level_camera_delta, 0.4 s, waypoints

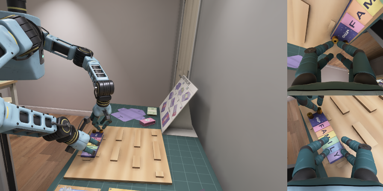R -193 436 654, 30 69 66, 89 5 -46, 29, tips 19 -22 131, 19 23 131, -19 23 131, -19 -23 131. L -189 411 807, -15 95 26, -87 0 -49, 7, tips 19 12 131, 19 -11 131, -19 -12 131, -19 11 131. Base. Camera 481, 2 29 96, 100 -7 0

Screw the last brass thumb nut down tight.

R501506499500500500501i500500500m500502501r500500501 L493501487500376500499t500500500i500500500m500501500r500499500 B500500500
